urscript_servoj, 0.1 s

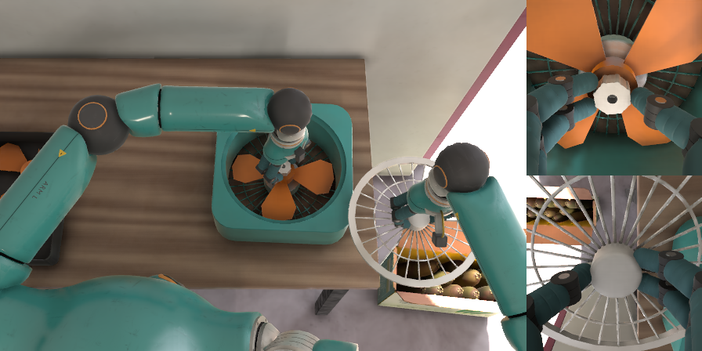R joints -43 97 81 118 -74 96 113, 340 -443 170, 0 -1 -100, -10 99 -1, 31, tips 0 -25 145, 12 23 146, -12 25 146. L joints 126 7 -78 64 -84 88 41, 442 -196 87, -1 0 -100, 73 -68 -1, 26, tips 0 22 145, 12 -21 146, -12 -22 146. Torso joints 380. Base. Camera 22 -200 1156, 35 4 -94, 12 -99 0
servoj([-0.7441, 1.6938, 1.4150, 2.0612, -1.2884, 1.6748, 1.9655]) # right
rq_move(191) # right
set_thumb([0.000, -0.025, 0.145]) # right
set_index([0.012, 0.023, 0.146]) # right
set_middle([-0.012, 0.025, 0.146]) # right
servoj([2.1915, 0.1210, -1.3629, 1.1134, -1.4577, 1.5371, 0.7072]) # left
rq_move(202) # left
set_thumb([0.000, 0.022, 0.145]) # left
set_index([0.012, -0.021, 0.146]) # left
set_middle([-0.012, -0.022, 0.146]) # left
set_torso([0.380])
set_base([0.000, 0.000, 0.0000])

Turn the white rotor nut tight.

rq_move(221) # right
set_thumb([0.000, 0.007, 0.131]) # right
set_index([0.012, -0.003, 0.135]) # right
set_middle([-0.012, -0.004, 0.133]) # right
servoj([2.1958, 0.1233, -1.3695, 1.1218, -1.4590, 1.5314, 0.8623]) # left
rq_move(219) # left
set_thumb([0.000, 0.017, 0.145]) # left
set_index([0.012, -0.016, 0.146]) # left
set_middle([-0.012, -0.018, 0.146]) # left
set_base([0.000, 0.000, 0.0002])
